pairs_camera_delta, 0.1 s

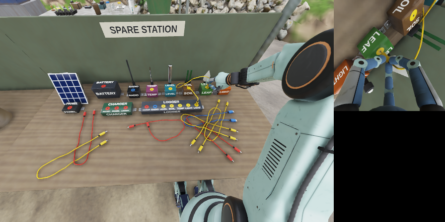R 278 -184 719, -33 -14 93, -29 -93 -24, 7, tips 0 -18 147, 9 3 144, -8 3 144. Base. Head -3 54. Camera 582, 0 -58 -81

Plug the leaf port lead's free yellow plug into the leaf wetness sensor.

position x=+1 y=+4 z=+2 rotation rx=-0.1 ry=+0.0 rz=+0.1 grip=-7 thumb thumb_x=+0 thumb_y=+0 thumb_z=+0 index index_x=-11 index_y=-2 index_z=-5 middle middle_x=+11 middle_y=-2 middle_z=-5 | base forward=+0 left=+0 turn_left=+0.0 | head pan=-0.1 tilt=-0.1
